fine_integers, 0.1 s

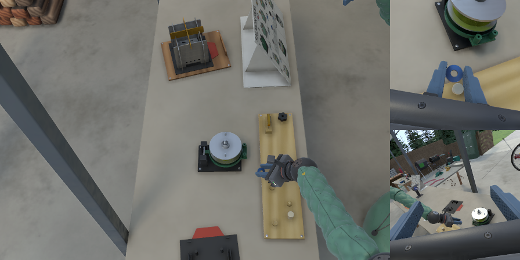R 687 -109 561, 44 89 -7, 89 -45 -12, 110. L 768 321 93, 71 -14 -68, -19 -98 0, 27. Camera 589 1027 1484, 29 -47 -83, -92 -37 -10
68747,-10902,56069,-16325,-8880,-14121,11000,76754,32132,9331,27974,-2704,12098,2690

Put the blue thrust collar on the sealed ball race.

68843,-10886,56023,-16311,-8880,-14127,11000,81424,30633,11819,28094,-2542,12186,2305
